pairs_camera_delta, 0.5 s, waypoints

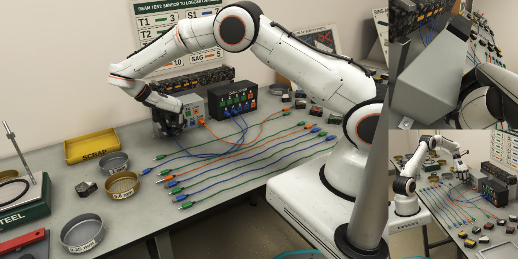R -94 7 1022, 7 85 52, 94 -23 26, 8, tips 21 53 176, 34 83 178, 9 81 177, -14 57 89, -30 56 81. Base. Camera 539, -9 -87 -49

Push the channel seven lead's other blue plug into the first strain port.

position x=-9 y=-7 z=+6 grip=-8 thumb thumb_x=+3 thumb_y=+24 thumb_z=-9 index index_x=-2 index_y=-13 index_z=-5 middle middle_x=-1 middle_y=-11 middle_z=-5 ring ring_x=+0 ring_y=+2 ring_z=-8 little little_x=+0 little_y=+2 little_z=-5 | base forward=+0 left=+0 turn_left=+0.0
